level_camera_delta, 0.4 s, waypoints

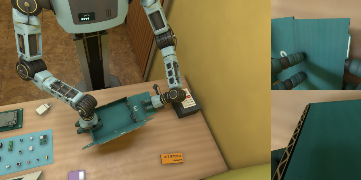R -140 880 277, -5 99 -14, 92 10 38, 5, tips 19 -10 108, 19 11 106, -19 13 106, -19 -8 108. L 152 898 434, -61 79 9, 71 49 51, 35, tips 19 25 110, 19 -26 110, -19 -25 110, -19 25 110. Base. Camera 915, 9 86 51, 99 -11 0

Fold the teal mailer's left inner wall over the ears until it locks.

R500500500500500500495t500504497i500495496m500494496r500507495 L495500498500500500499t500501500i500499500m500500500r500500501 B500500500
